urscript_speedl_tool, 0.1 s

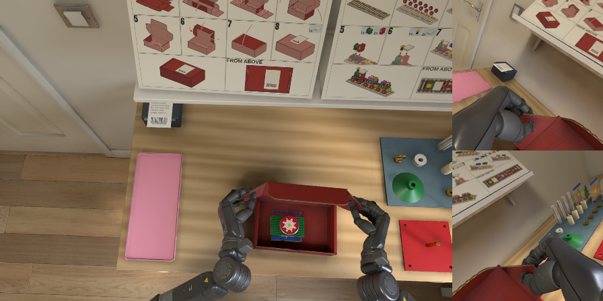R 337 984 199, -49 38 79, 85 0 53, 0, tips 15 37 124, 22 49 125, 4 52 124, -13 52 122, -27 57 109. L 60 983 223, 63 37 68, 73 0 -68, 0, tips 15 -38 124, 22 -51 124, 3 -52 126, -12 -56 121, -29 -53 110. Base. Camera 1163, -1 94 33, 100 1 0

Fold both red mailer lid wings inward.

speedl(in_tool([-0.029, -0.076, -0.030, -0.43, 0.05, 0.17]), a=5) # right
rq_move(255) # right
set_thumb([0.000, 0.000, 0.000]) # right
set_index([0.000, 0.000, 0.000]) # right
set_middle([0.000, 0.000, 0.000]) # right
set_ring([0.000, 0.000, 0.000]) # right
set_little([0.000, 0.000, 0.000]) # right
speedl(in_tool([-0.025, 0.079, -0.025, 0.43, -0.02, -0.16]), a=5) # left
rq_move(254) # left
set_thumb([0.000, 0.000, 0.000]) # left
set_index([0.001, -0.011, 0.005]) # left
set_middle([0.000, 0.000, 0.000]) # left
set_ring([0.000, 0.000, 0.000]) # left
set_little([0.000, 0.000, 0.000]) # left
set_base([0.000, 0.000, 0.00])
